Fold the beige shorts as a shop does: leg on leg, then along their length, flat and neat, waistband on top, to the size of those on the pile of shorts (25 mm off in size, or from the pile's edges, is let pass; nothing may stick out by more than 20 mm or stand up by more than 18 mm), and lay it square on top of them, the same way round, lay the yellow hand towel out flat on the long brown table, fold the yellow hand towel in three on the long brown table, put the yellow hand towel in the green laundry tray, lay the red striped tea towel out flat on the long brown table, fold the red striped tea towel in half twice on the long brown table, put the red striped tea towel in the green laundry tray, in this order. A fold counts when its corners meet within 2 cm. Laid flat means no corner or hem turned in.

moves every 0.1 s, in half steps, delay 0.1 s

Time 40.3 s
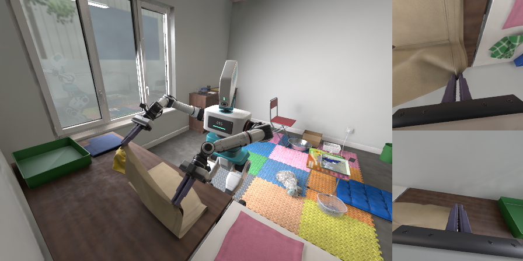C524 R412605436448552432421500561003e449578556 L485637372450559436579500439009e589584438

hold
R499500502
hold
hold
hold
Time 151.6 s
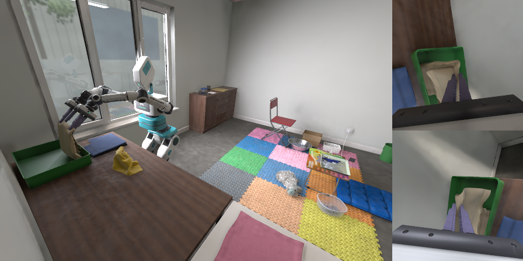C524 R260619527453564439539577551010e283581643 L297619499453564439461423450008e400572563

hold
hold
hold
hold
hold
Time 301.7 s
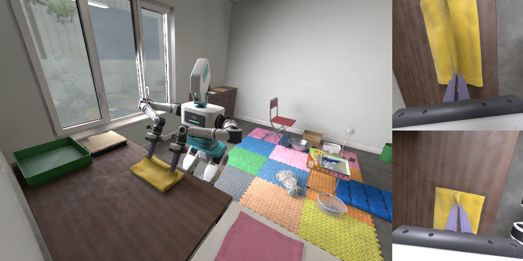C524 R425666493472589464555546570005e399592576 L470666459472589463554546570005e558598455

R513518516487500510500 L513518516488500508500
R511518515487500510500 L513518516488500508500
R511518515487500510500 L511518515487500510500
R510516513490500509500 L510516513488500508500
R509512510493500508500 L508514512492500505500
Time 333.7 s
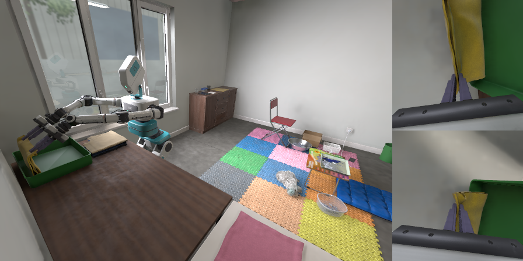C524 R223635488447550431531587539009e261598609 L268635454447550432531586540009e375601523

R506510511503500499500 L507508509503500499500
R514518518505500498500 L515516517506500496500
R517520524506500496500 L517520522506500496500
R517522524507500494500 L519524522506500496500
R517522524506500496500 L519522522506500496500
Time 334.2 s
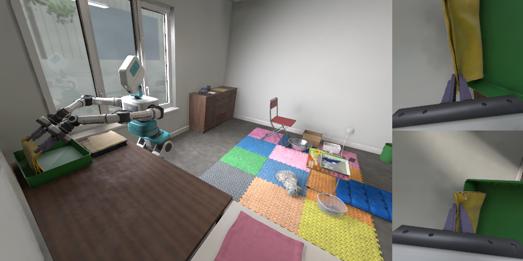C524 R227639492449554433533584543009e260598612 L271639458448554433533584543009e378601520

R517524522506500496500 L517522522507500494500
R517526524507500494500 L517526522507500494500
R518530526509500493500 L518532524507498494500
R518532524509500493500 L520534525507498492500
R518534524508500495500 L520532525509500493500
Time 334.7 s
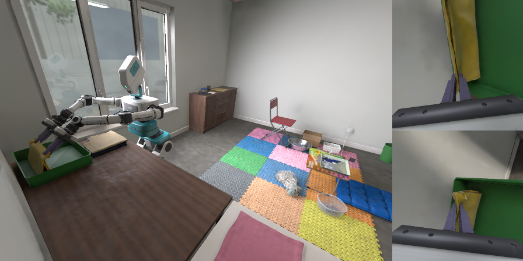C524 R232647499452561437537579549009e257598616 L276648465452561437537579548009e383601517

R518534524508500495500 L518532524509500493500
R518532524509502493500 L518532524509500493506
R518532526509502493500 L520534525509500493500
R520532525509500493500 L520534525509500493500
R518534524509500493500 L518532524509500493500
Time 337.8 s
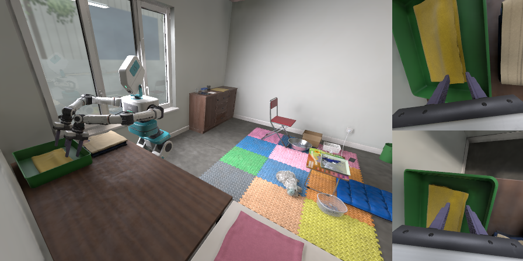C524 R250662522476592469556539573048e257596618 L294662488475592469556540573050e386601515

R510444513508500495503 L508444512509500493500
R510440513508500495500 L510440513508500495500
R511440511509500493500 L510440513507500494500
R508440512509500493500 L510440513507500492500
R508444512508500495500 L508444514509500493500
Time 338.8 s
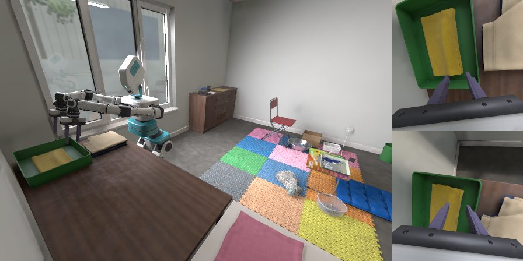C524 R253639527484597480559526577051e261587615 L298639493484597480559526576050e381590521

R485520477493500506500 L483520478493500506500
R471538459487500510474 L468538462488500508475
R464546448485500511500 L460546453485500511500
R464546448485500511462 L458546454484500513479
R466544448484500513500e503520486 L459544452484500513500
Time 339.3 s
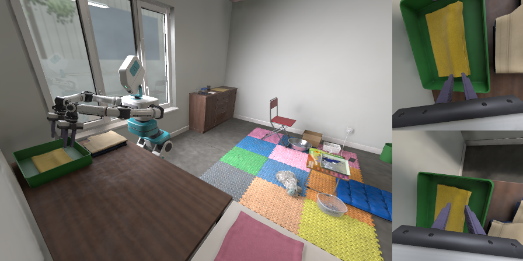C524 R248646520479594472557535574032e261591613 L292646486479594472558535574025e379594521

R464544448482500512487 L459544452484500513488
R464544448482500512500 L458544454484500513500
R466544450485500511500 L460544454485500511500
R473538459487500510500 L469540462486500509500
R480532473488500508500 L479532472488500508500
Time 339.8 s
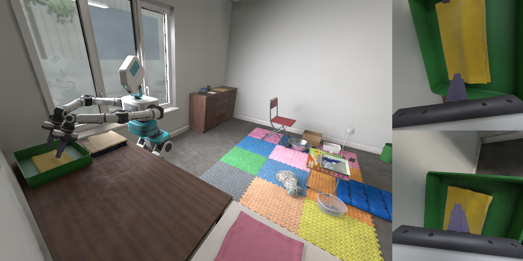C524 R239658506469586460552551568000e262598608 L281658473469586460553551568000e373603524

R485528479491500507500 L483528478491500507500
R485530479492500505500 L482528480493500506500
R485530479492500505500 L483532478493500506500
R484530481493500506500 L484530481493500506500
R490524487 L492524488494500504500
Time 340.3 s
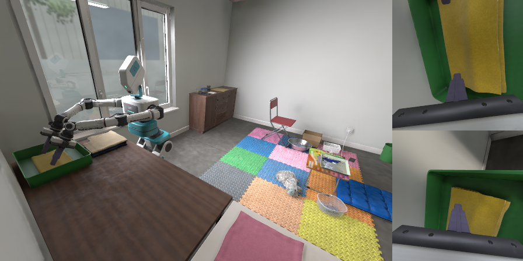C524 R234667499463580453549560563000e263604605 L276667467464581453549559564000e370610527

R497518497 L497518497
R500516500 L501516498
R500516500 L498514499
L500510500
hold
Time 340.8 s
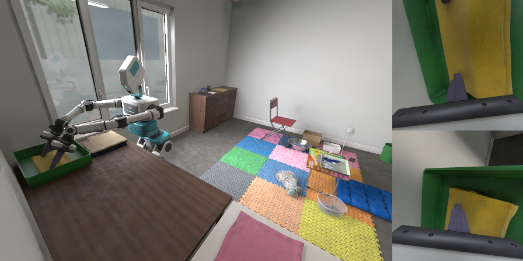C524 R233672497462579452548561563000e264607604 L274672465462579451548562562000e369613528

hold
hold
R507500509501500498500 L505500510503500499500
R514500518 L512500518503500497500
R517500524503500499500 L517500522503500497500
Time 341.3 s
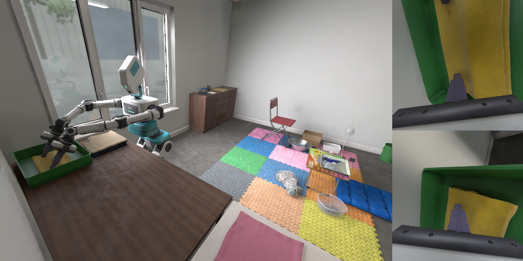C524 R233673498463579452548561563000e263607605 L275673466463579452548561563000e370613527

R515502521503500497500 L517500522503500497500
R515500521503500497500 L517500522503500497500
R515500521503500497500 L517500522505500498500
R517500522503500497500 L515500521
R515502521505500498500 L515500521503500497500
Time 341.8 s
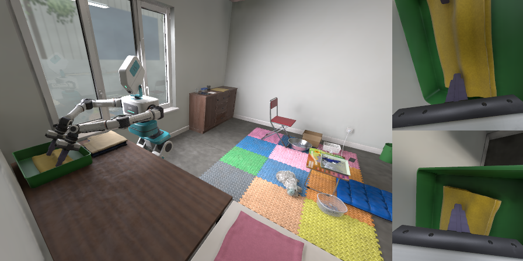C524 R238673504464581454549559564000e260605609 L280673472465581454550558564000e376610521

R515502521505500498500 L517500522503500497500
R515500521503500497500 L517500522505500498500
R517500524503500497500 L517502522
R517500522503500497500 L515500521503500497500
R515500521503500497500 L515500521504500495500
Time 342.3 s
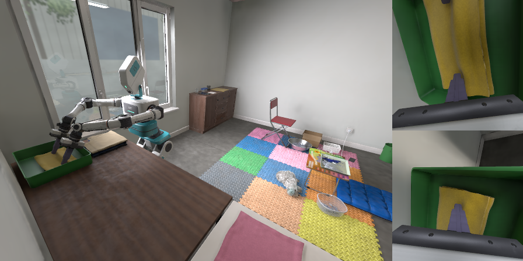C524 R242673510466583456551555566000e258603613 L284673478466583456551555566000e381608517

R515502521503500497500 L515500521
R517502522503500497500 L515500521503500497500
R515500521505500498500 L517502522505500498500
R515500521505500498500 L517502522505500498500e511486494
R516500519503500497500 L515500521503500497500e506488496
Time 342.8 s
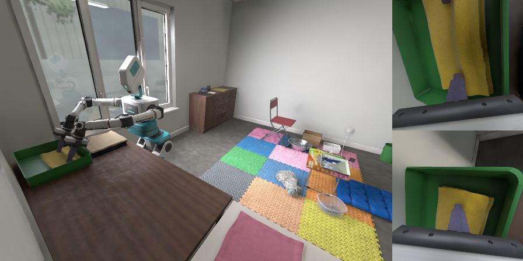C524 R247673516468585459552552568000e256602617 L289673484468586459552552568000e385606515

R510500513
L503500503
hold
hold
R504484506503500497500 L502482505503500497500
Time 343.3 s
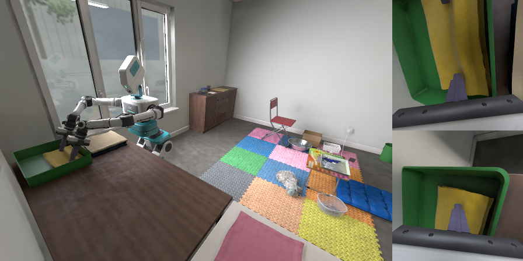C524 R249673519469586460553550568000e256601618 L291673487469586460553550568000e386605515

R509466510507500494500 L506466511506500496500
R508456512507500494500 L510458513507500494500
R509456510508500495510 L510458513509500493510
R508452512509500493500e508470497 L506450511509500493500
R508442512509500493520 L509444510509500493520
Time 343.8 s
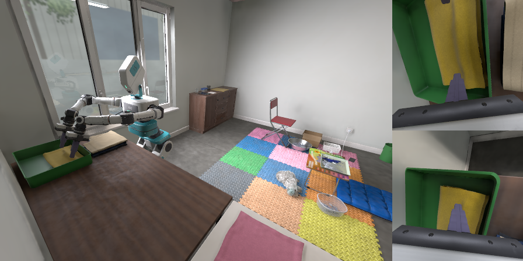C524 R251665521473590465555544571000e256597619 L293664489473590465555544571000e386600515

R508438512511500494500 L508438512509500493500
R509438510511500494511 L508438512509500493530
R509438510510500491500 L508440512510500491500
R506438511510500491510 L509438510510500491510
R508440512511500494500 L508438512509500493500
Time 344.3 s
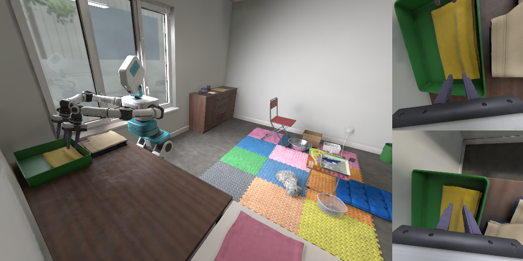C524 R253648524480594473557534575030e259589617 L295648492479594473558534574030e383593519

R509442510508500495500 L509442510509498493500
R506464507506500496500 L504466506
hold
L501500498500500500500
hold
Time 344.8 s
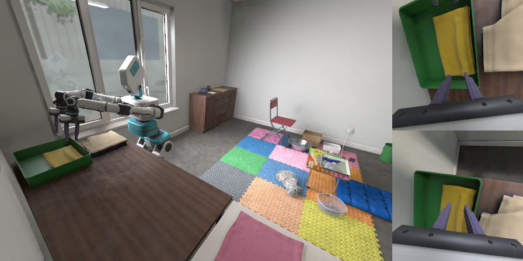C524 R255636526484597480559526577040e262585614 L296637494484597479559526577040e379588524

L500500500
hold
L498502499
R498502499 L498502499
hold
hold
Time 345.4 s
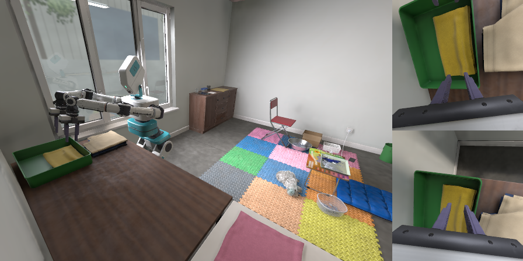C524 R255637526484597480559526577040e262585614 L296637494484597479559526577040e379588524

hold
R508484512501490503500 L518484503499512497500
R515466523504478506503 L536466507496524494503
R519456529504472506500 L544456508496528494500
R517460528504472506504 L544460508496528494504
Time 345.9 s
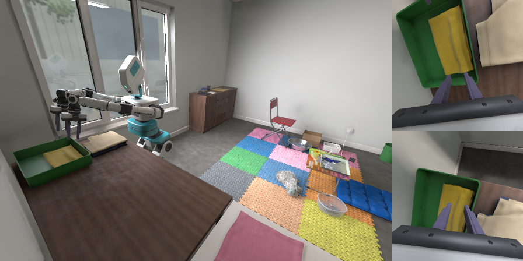C524 R257632529484596479549526583040e262583616 L301632495484597479568526569040e383586521

R515462527504472506500 L542460508496526494500
R517460528507472505504 L544460508496526494500
R517460528507474505500 L544460508497528492500
R518462526504474506500 L544464508497528492500
R520474525504472506500 L539474511496528494500
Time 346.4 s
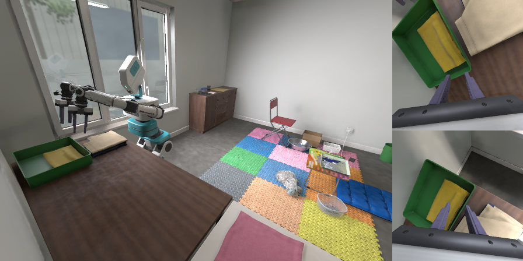C524 R262621537484597479524524594045e261579621 L313621497484596479585524547044e394580517

R523488524506470507500 L535488514496530494503
R524494522506468507500 L533494515495530492500
R524492522506468507503e498490516 L535494516495530492500
R525492525506470507500 L535492516497532492500
R526494523506470507500 L535492514497532492500
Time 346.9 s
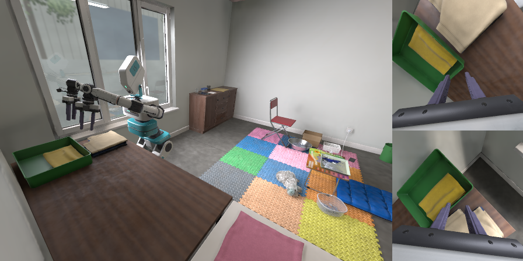C524 R268617544484596479494520598045e260576626 L323617501484596479596520519047e404578514

R524494520507468505500 L533494515497530492500
R524492522507470505500 L533494515497530492500
R526492523506470507500 L535494514494530493500
R526492523506468507500 L535492516494530493503
R524494522506468507500 L535492516497532492500
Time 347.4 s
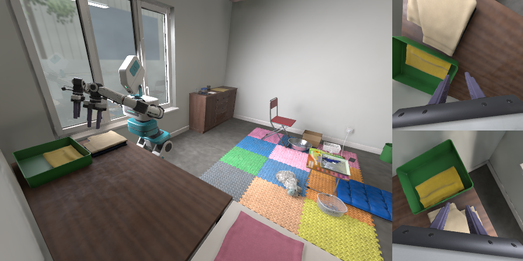C524 R275615550484596479464514592048e260575629 L333616505484596479598514489047e412578512

R524494522504470506503 L533492515497532492500e532490501
R526494523504470506500 L534494513495530492500e535484505
R524492522507472505500 L533494515496528494500e530486505
R513496511505482504500 L520496510498518495500e520492503
R505500504502494501500
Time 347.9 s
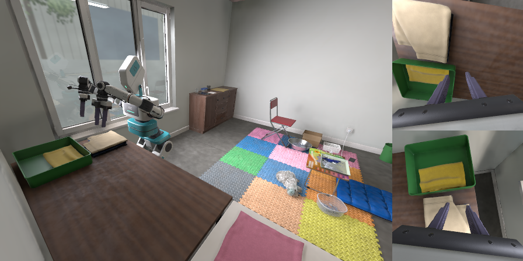C524 R281613556484597479439507579051e259575632 L342614509484596479592507462050e421576512

L500500500
hold
hold
hold
hold
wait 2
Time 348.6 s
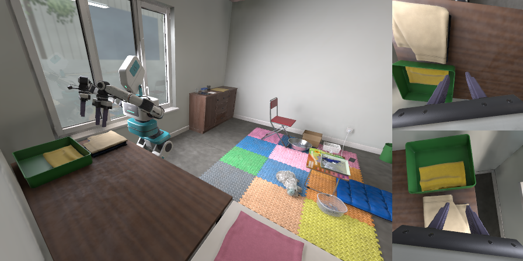C524 R281613556484597479439507579051e259575632 L342613509484597479592506461050e422576513

hold
L499498502
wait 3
B500500501
B499500506
B498500513
B497500520
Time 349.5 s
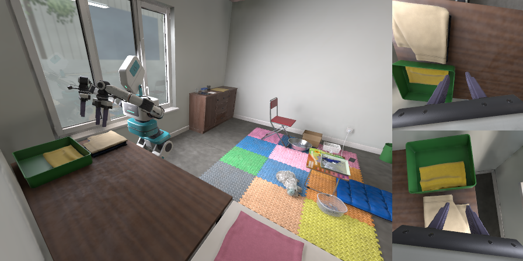C524 R282614555484597479438507578051e259575631 L343613509485597479592506461050e423575513

B495500526
R501500498 L503500499 B494500532
B494500538
B493500544
B492499549
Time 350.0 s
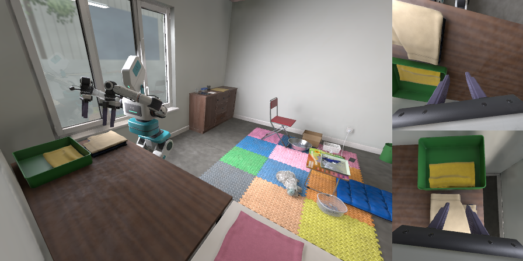C524 R292613547487597478430507571051e261575620 L358613508487597478596506472050e436576520

L502500501 B491499555
B490499560
R503500499 B489500564
B489500568
B488499572
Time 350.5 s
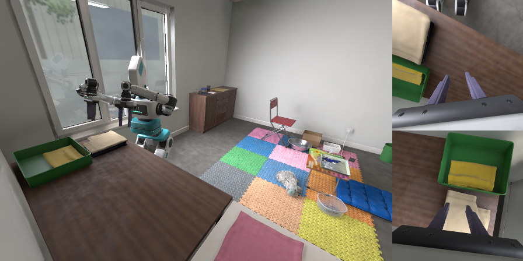C524 R314614534492597476416507554051e268575598 L386613509492597475600506493050e461576539

L500500500500498500500 B488499575
B487499577
L502500501500500500500 B487499579
B487499581
B487499583
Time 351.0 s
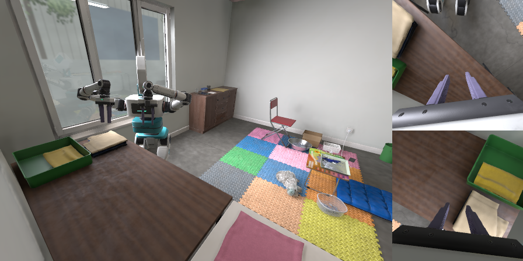C524 R347614524499597474404507528051e284575573 L423613522499597474597507523050e486576572

B486499583
B486499583
R500498500 B486499582
B487499582
R500500500 B487499580
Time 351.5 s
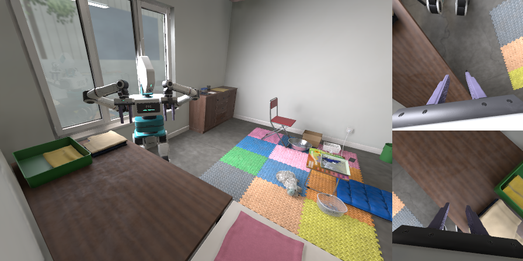C524 R384613525507597475400507496051e310575551 L457613547507597475585507552050e501576614

B487499578
B488499575
B488499572
B489499568
B489499564
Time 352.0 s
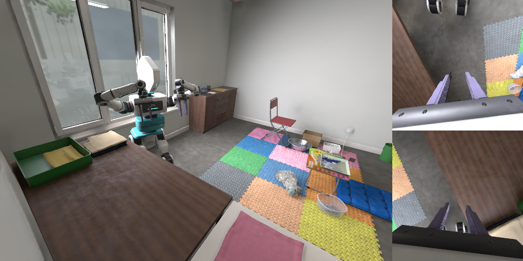C524 R417613536514597479406507467051e338575539 L481613579514597478566507575050e503576656

B490500560
L499500497 B491500555
B492500550
R498500499 B493499544
R498500499 B494500539
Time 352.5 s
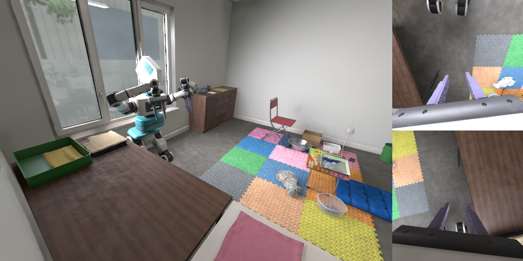C524 R439613551519597482415507447051e361575537 L491613607519597482548507588050e496576686

B495500533
B496500526
B496500519
R499500497 L499500497 B497500513
R498500499 B499500507
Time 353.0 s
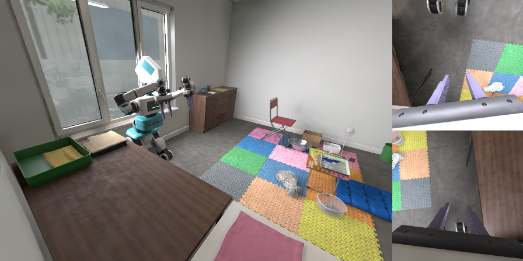C524 R449613560521597485422507438051e373575537 L494613622521597484537507593050e489576701

hold
hold
hold
hold
B501500500
B503500500
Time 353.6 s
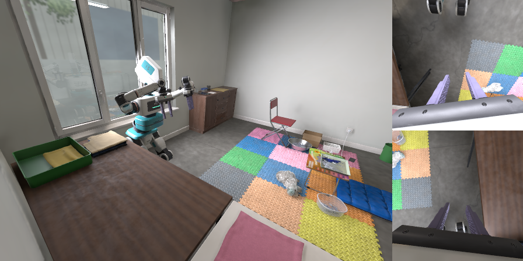C524 R449613561521597485423507437051e374575537 L494613623521597485536507593050e489576703

B507500500
B510500500
B514500500
B517500499
B520500499
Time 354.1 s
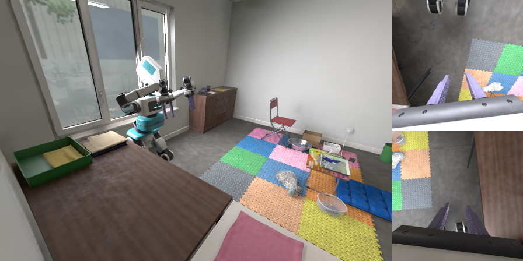C524 R453613559521597485423507437051e378575535 L498613621521597485536507593050e492576700

B523500499
B527500499
B530500499
B533500499
B535500499
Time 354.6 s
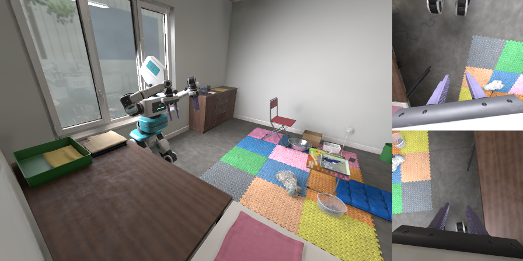C524 R464613551521597485423507437051e389575527 L509613613521597485537507593050e504576692

B538500499
B542500499
B545500499
B547500499
B549500498
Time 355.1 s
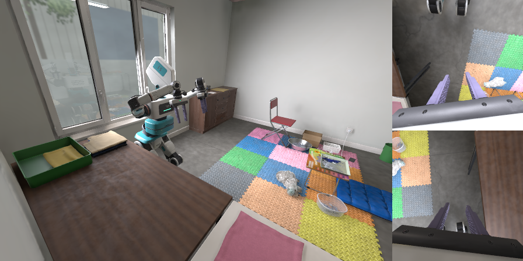C524 R482613538521597485422507437051e406575515 L528613600521597485537507593050e522576680

B552500498
B554500498
B557500499
B559500498
B561500498
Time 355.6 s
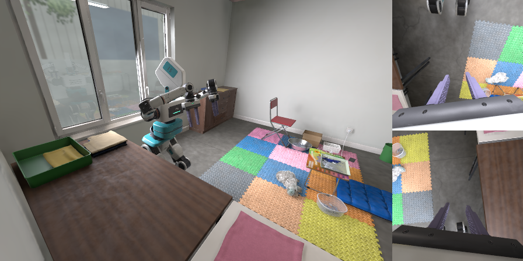C524 R506613522521597485422507438051e430575499 L551613583521597485538507592050e547576663

B563500498
B565500498
B566499498
B567499498
B569500498
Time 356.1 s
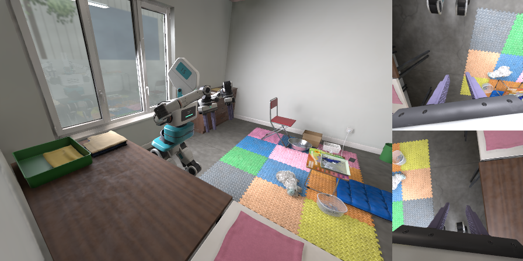C524 R534613501521597484422507438051e458575479 L580613562521597484538507592050e576576642

B571500498
B572500498
B572500498
B573500498
B574500498
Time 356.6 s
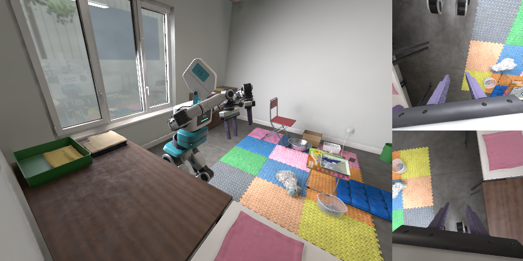C524 R566613478521597484421507439051e489575456 L612613539521597484539507592050e609576619

B575500497
B575500497
B575500498
B575500498
B575500498
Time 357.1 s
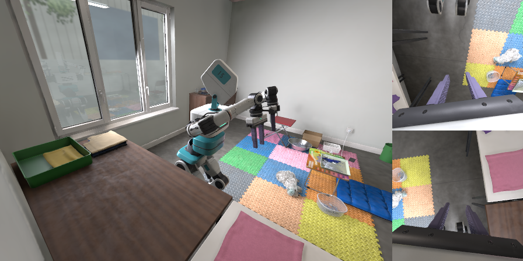C524 R599613454520597484421507440051e522575433 L646613514521597484540507591050e643576594

B575499498
B575499498
B574500497
B574500497
B573500498
